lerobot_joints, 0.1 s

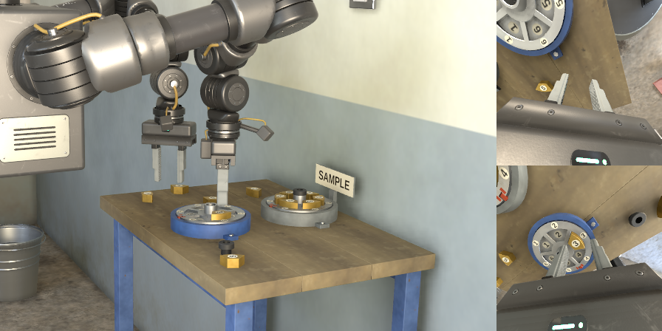R joints 108 12 -116 115 -63 8 40, 447 -100 80, 0 0 -100, -50 -86 0, 42. L joints 105 14 -111 119 -67 4 60, 430 102 78, 1 0 -100, -73 69 -1, 41. Torso joints 677. Base. Camera -366 -1484 500, 52 83 -22, 85 -53 3
{"right_j1.pos": 108.1, "right_j2.pos": 12.0, "right_j3.pos": -115.9, "right_j4.pos": 114.5, "right_j5.pos": -63.1, "right_j6.pos": 7.7, "right_j7.pos": 40.5, "right_grip.pos": 38, "left_j1.pos": 105.2, "left_j2.pos": 13.9, "left_j3.pos": -111.4, "left_j4.pos": 118.9, "left_j5.pos": -67.4, "left_j6.pos": 4.2, "left_j7.pos": 59.6, "left_grip.pos": 37, "t1.pos": 676.5, "forward.pos": 0.0, "left.pos": 0.0, "turn_left.pos": 0.0}

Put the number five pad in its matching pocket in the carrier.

{"right_j1.pos": 106.8, "right_j2.pos": 3.1, "right_j3.pos": -115.0, "right_j4.pos": 101.8, "right_j5.pos": -63.3, "right_j6.pos": 11.9, "right_j7.pos": 39.5, "right_grip.pos": 38, "left_j1.pos": 104.3, "left_j2.pos": 22.9, "left_j3.pos": -113.8, "left_j4.pos": 123.4, "left_j5.pos": -67.8, "left_j6.pos": 1.3, "left_j7.pos": 70.5, "left_grip.pos": 37, "t1.pos": 677.0, "forward.pos": -0.1, "left.pos": 0.0, "turn_left.pos": 0.0}
